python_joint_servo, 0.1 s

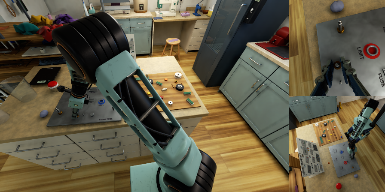R joints -47 38 -10 99 50 35 92, 424 463 42, 1 47 -88, 100 -2 0, 21. Torso joints 337. Base. Camera -2 123 611, 66 -10 -74, -15 -99 0
arm.servo_j([-0.829, 0.658, -0.166, 1.721, 0.874, 0.610, 1.609])
arm.gripper.move(0.021)
torso.move(0.337)
base.move(0.000, 0.000, 0.000)

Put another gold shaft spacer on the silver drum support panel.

arm.servo_j([-0.827, 0.660, -0.164, 1.722, 0.877, 0.607, 1.604])
arm.gripper.move(0.031)
